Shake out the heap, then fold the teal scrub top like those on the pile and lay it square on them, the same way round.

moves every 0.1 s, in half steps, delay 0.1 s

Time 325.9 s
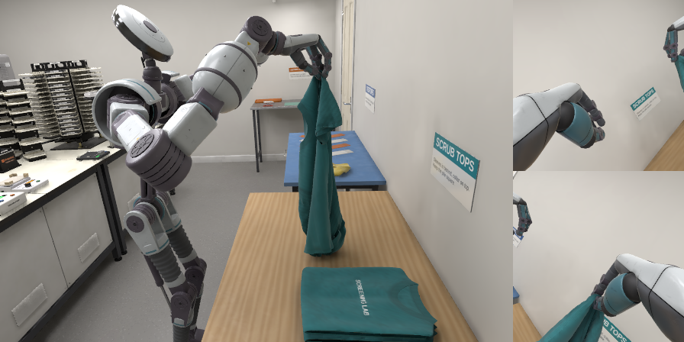C520 R549523525554582518578443527000t521549654i531565656m504559653e439559435 L558529622544583467425555537013t520459654i531425656m505426656e455525746

L485580489476492525500t500516499i499482498m501484498
L483582489476492525500m501494498
L481584487478492525500t501501500i499495499
L481584487478492525500m500499500
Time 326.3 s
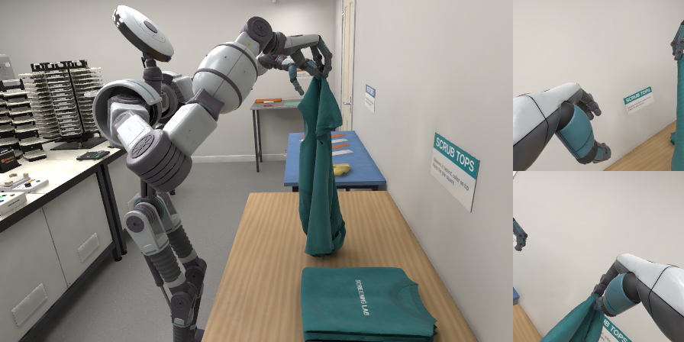C520 R549523526554582519578443526000t521549654i531565656m504559653e439560435 L554546619533583455415547524070t520488653i530398655m506398655e455532748

L483584489478492525500
L485584489476490525500e498530504
L483582485476492523500e498526504
L480580475475494520500
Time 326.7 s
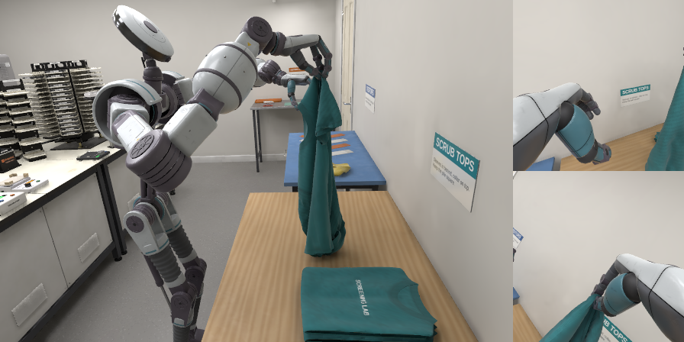C520 R549523525554582519578443526000t521549654i531565656m504559653e439559435 L550563616522580444407534512070t521487653i529397654m506397655e454539749

L480578465471494516500
L479576457469494512500
L479576453469496510500
L479574453467496510500
